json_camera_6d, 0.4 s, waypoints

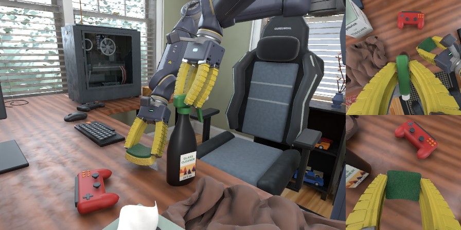R -93 114 675, -26 92 -28, -91 -14 40, 74. L 36 -32 558, -32 94 9, -52 -26 81, 24. Camera 355, 3 -96 -29
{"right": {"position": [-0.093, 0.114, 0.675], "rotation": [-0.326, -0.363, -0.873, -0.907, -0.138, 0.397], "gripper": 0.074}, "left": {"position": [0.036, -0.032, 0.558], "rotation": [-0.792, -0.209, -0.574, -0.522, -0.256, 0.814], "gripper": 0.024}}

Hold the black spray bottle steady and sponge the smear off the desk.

{"right": {"position": [-0.118, 0.114, 0.677], "rotation": [-0.329, -0.361, -0.873, -0.904, -0.148, 0.402], "gripper": 0.071}, "left": {"position": [0.036, -0.031, 0.558], "rotation": [-0.792, -0.208, -0.574, -0.522, -0.256, 0.813], "gripper": 0.016}}
